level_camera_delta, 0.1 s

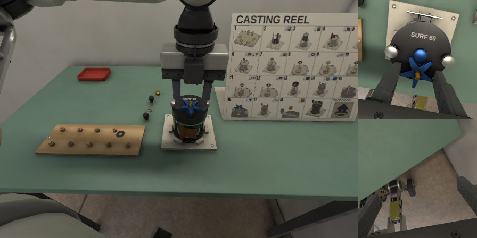R 465 129 121, 0 100 0, 93 0 -37, 110. L 27 217 265, 1 100 0, 100 0 -7, 47. Base. Head 22 45. Camera 1203, 0 71 70, 100 0 0

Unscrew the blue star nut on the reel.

R500499500 L500500500500442500490 B500500500
